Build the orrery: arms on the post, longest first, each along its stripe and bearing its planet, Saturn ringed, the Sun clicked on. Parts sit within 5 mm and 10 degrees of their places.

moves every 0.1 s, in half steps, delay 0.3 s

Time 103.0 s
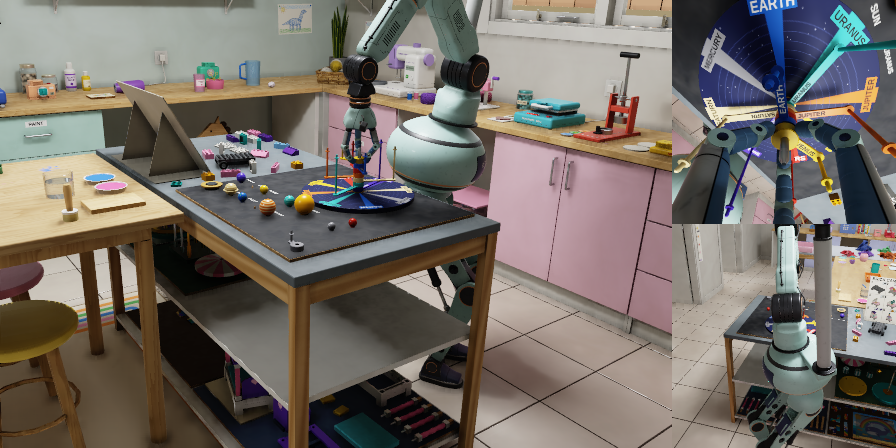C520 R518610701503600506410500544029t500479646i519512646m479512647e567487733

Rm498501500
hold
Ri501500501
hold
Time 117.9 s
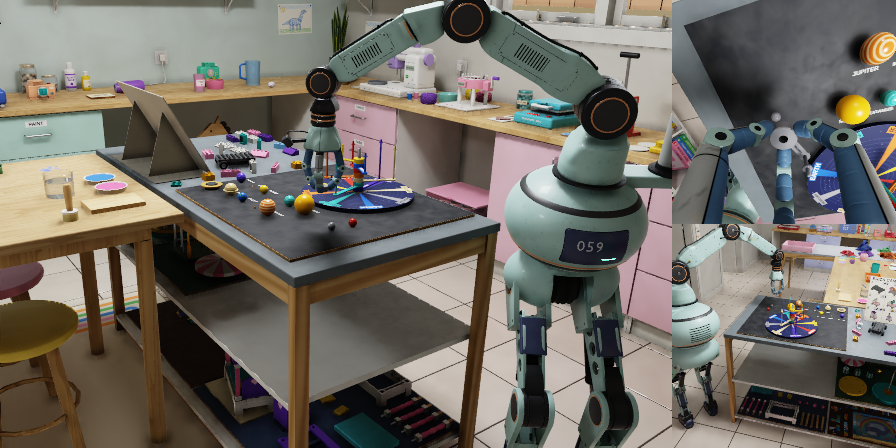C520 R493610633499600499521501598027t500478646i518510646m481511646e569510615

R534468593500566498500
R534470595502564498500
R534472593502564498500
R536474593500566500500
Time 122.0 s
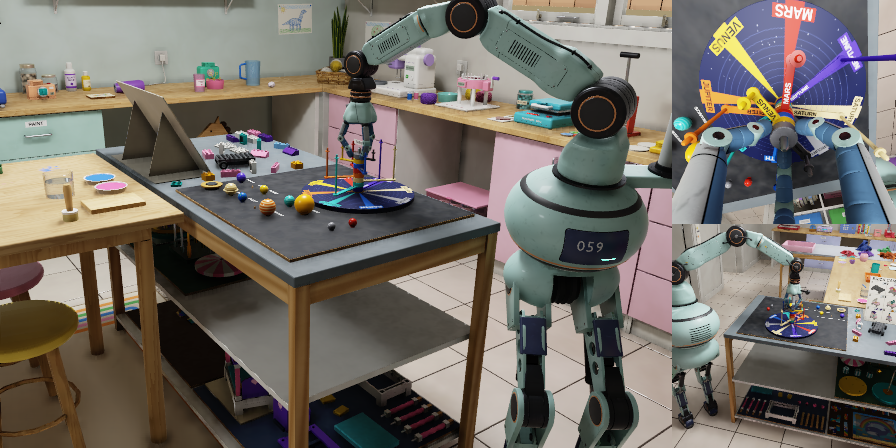C520 R518607702501600500598499479035t500474646i522512647m478513646e580510653

hold
hold
R500482500
R500464498
R500444496
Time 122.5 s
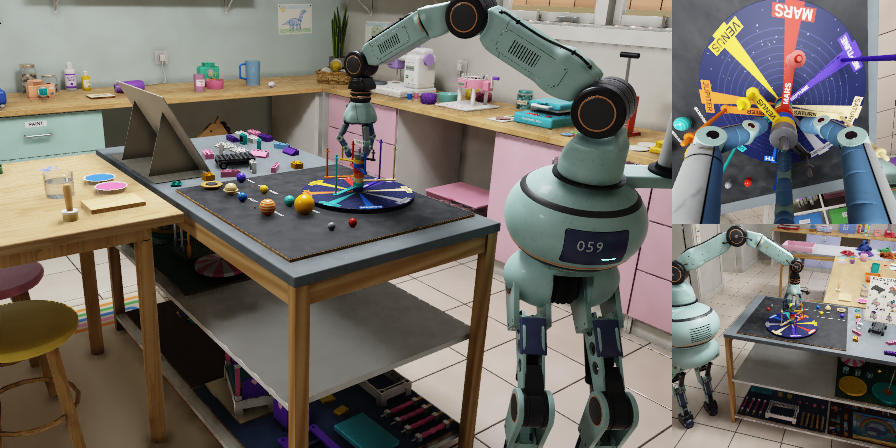C520 R518607702501600500598499479042t500471646i525514647m475515647e580510653

R498436488
R497444460500498502500
R498464428500496504500
R496490408500496504500
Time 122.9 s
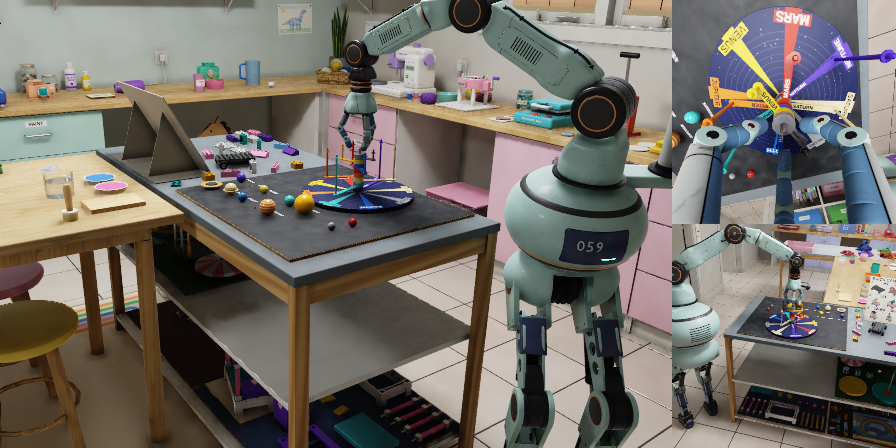C520 R518598702500600500598500479042t500471646i525514647m475515647e581507652

R496512404500496504500
R496526406500496504500
R496534408500498504500
R496540410500498504500
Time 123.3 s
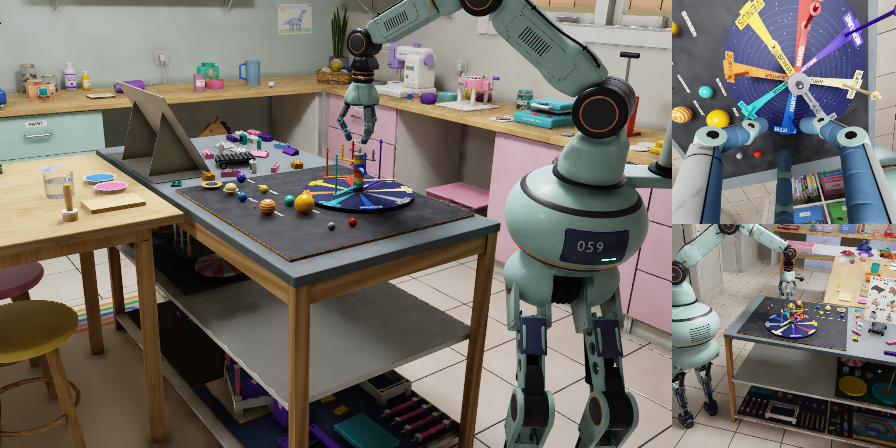C520 R517593686498600500598502482042t500471646i525514647m475515647e584497643

R494542412500496504500
R494548412500496504500
R496550416500496504500
R496554418500496504500
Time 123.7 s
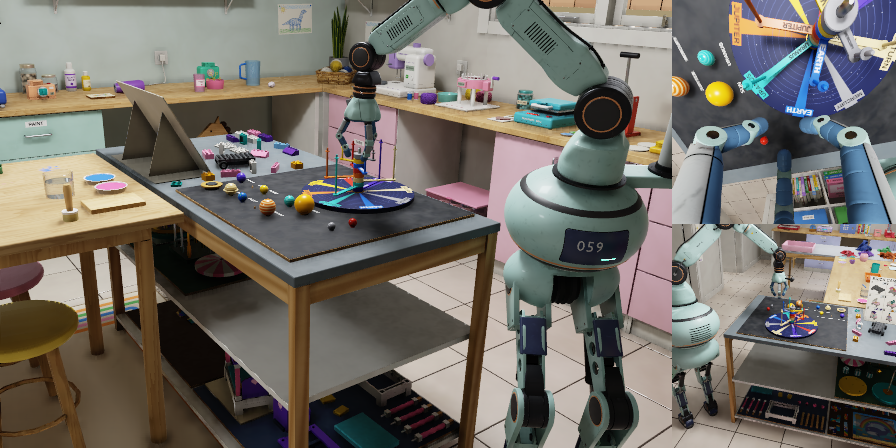C520 R516601666494600501598506484042t500471646i525514647m475515647e584492632

R496558420500496504500
R496560430500498504500
R495556444500498504500
R497548460
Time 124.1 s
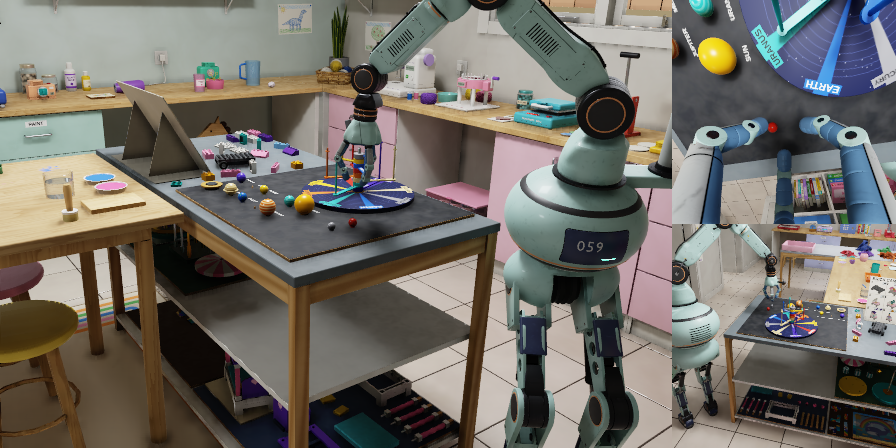C520 R515612647492600501599508487042t500471646i525514647m475515647e582493622

R497538476
R498526488
R498514496
R500506500
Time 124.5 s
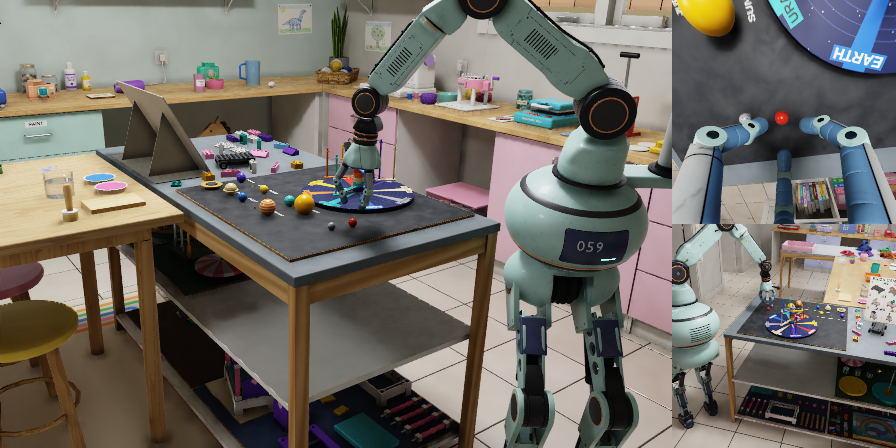C520 R514623637490599501599510488042t500471646i525514647m475515647e577497616

hold
hold
hold
hold
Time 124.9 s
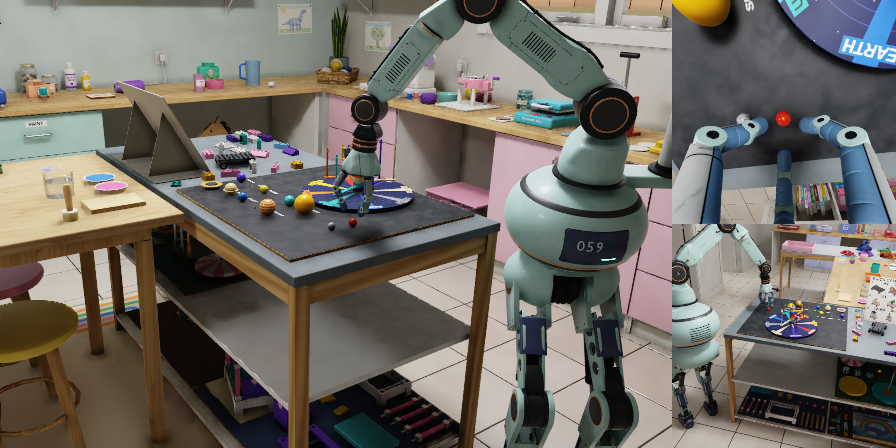C520 R514626635490599501599510488042t500471646i525514647m475515647e575500616

R498510502t500504500i496498500m504497500
R494520504
R492526504t500504500
R492528504t500503499i495497498m504498498
R496526502t500499500i499500500m501500500
R496522500t500502500i496498499m504498499
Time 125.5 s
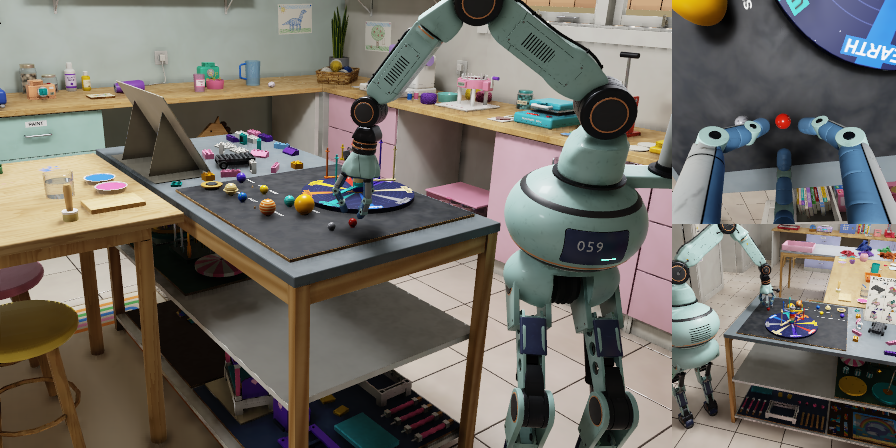C520 R513628636490599501599510488036t500474646i523513647m477513647e574501616

R498516500t500502500i497498499
R500508500
R500504500t500499501i503501501m498501501
hold
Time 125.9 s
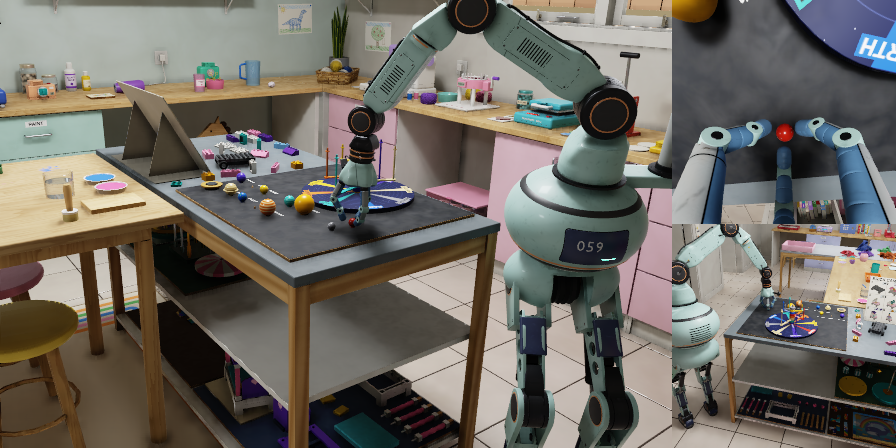C520 R512634636490599501599510488030t500476646i519511646m481511646e571506617

Ri503502501
hold
hold
Rt500506500i496498500m504497500
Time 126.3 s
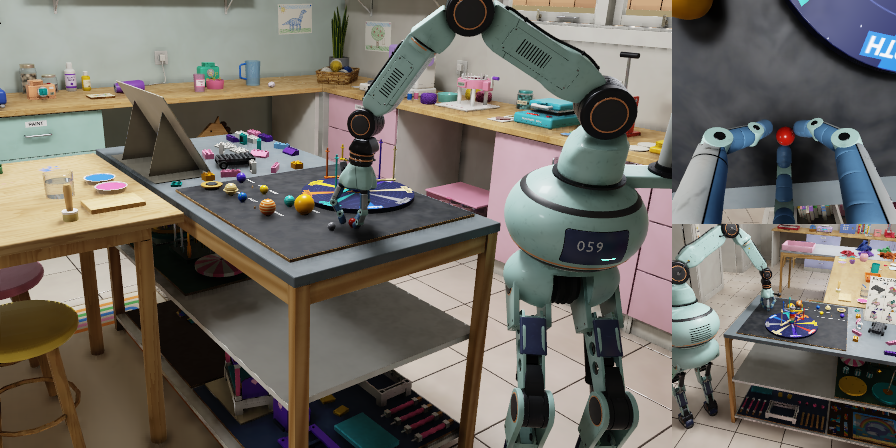C520 R512635636490599501599510488030t500476647i520511646m481511646e571506617

R502502500
Rt500506500i496498500
Rt500506500i496498500m505498500
Rt500506500i496498500m504498500
Rt500506500i496498500m504498500
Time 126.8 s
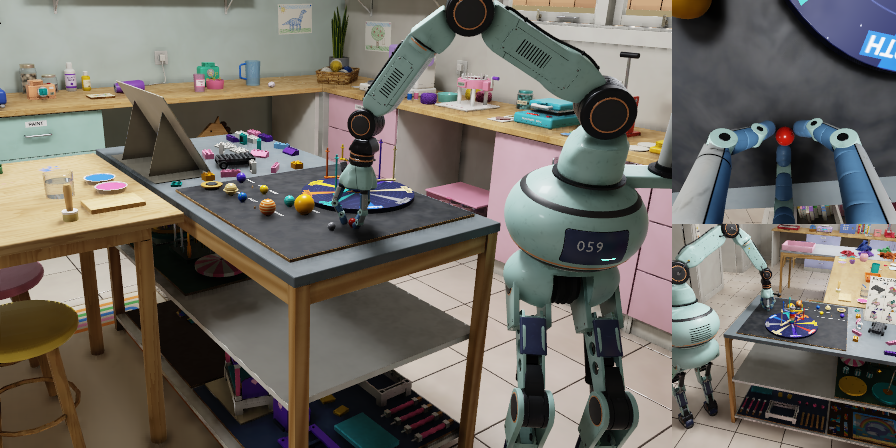C520 R512635636490599501599510488022t500482647i517510646m483509647e571506617

Rt500503498i497498498m503498498
Rt500506496i493495495m508495495
Rt500508495i490494494m510494494
hold
R500494500i491495496
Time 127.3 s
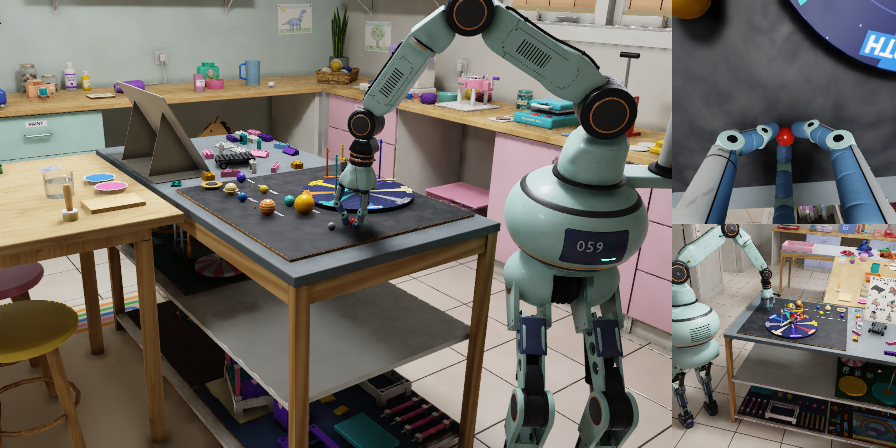C520 R512635636490599501599510488018t500485647i516509647m485509647e571506617

R500482500
R500464502
R500448506
R499434522
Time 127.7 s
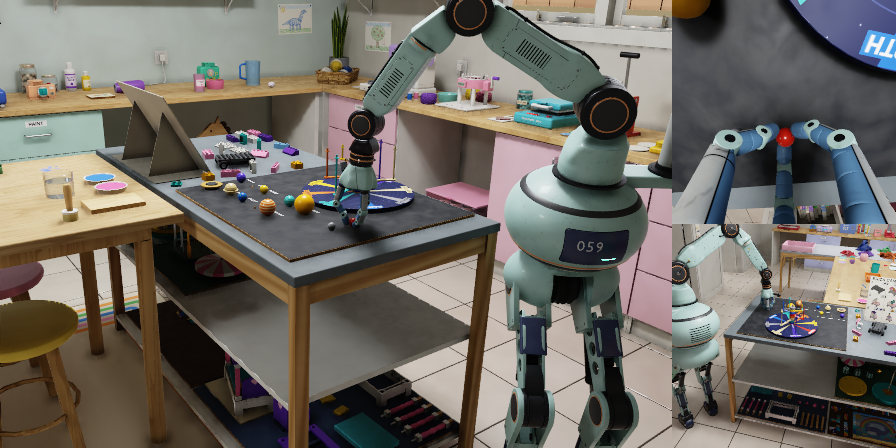C520 R512635636490599501599510488016t500485646i515509646m486508646e571506617

R499420542500498500500
R499418560500496500500
R498422576500494498500
R500434586502494498500
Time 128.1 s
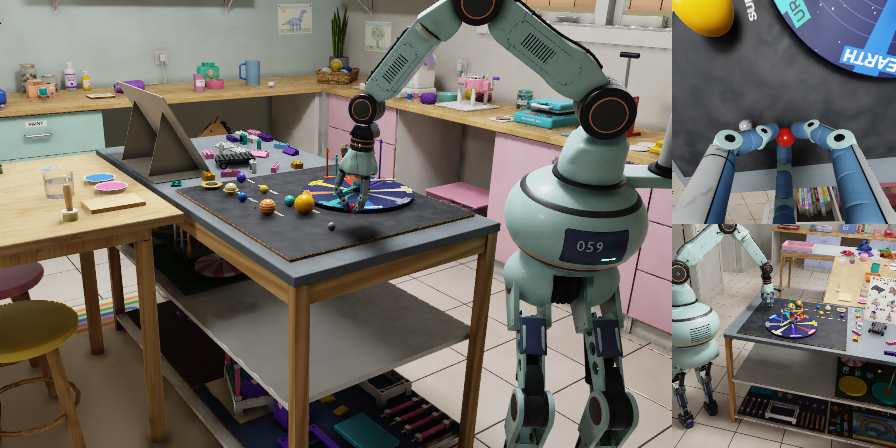C520 R512624638489599501599511488016t500485646i515509646m486508646e575500617

R500442592502494500500
R502450596500494500500
R502456600500494500500
R500462602500496500500
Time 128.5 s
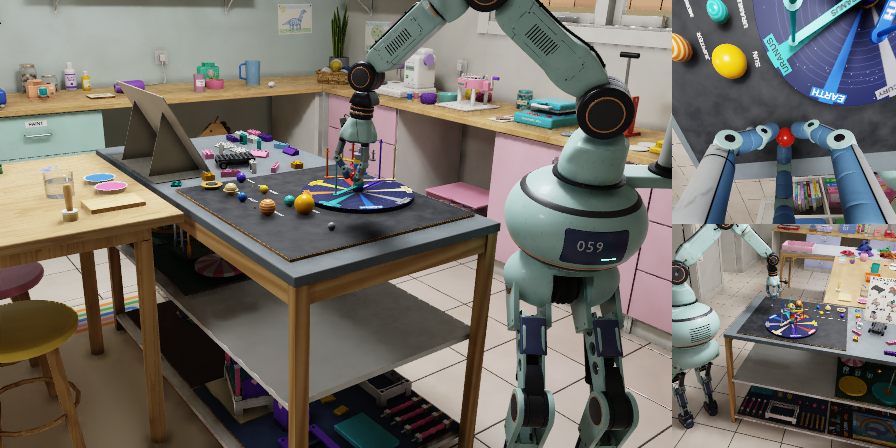C520 R512608654490599501599510492016t500485646i515509646m486508646e582493624

R500466602500494500500
R499470604500494500500
R499474604502494500500
R501480604502494500500
